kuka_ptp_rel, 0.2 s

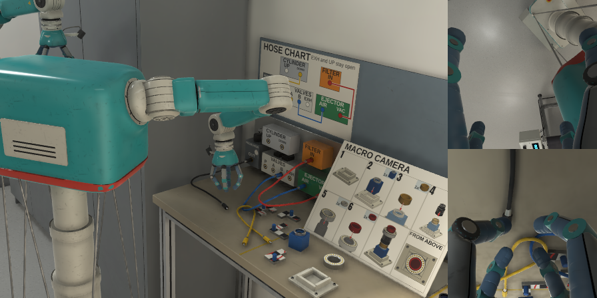R joints 67 72 -95 114 77 -70 139, 351 -366 66, -11 -15 -98, 18 -98 13, 34, tips 0 -24 123, 24 0 123, 0 24 123, -23 0 123. L joints 99 62 -46 134 -51 102 11, 239 179 428, 0 0 -100, 0 -100 0, 126, tips 0 73 123, 73 0 123, 0 -73 123, -73 0 123. Torso joints 561. Camera -1181 -843 835, 88 28 -37, 32 -95 3

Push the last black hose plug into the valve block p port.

R: PTP_REL {A1 -1.89, A2 -0.53, A3 0.51, A4 0.78, A5 -0.73, A6 0.78, A7 8.69}
R: GRIP(34.4)
L: PTP_REL {A1 0.07, A2 0.00, A3 0.03, A4 -0.01, A5 0.08, A6 0.02, A7 0.03}
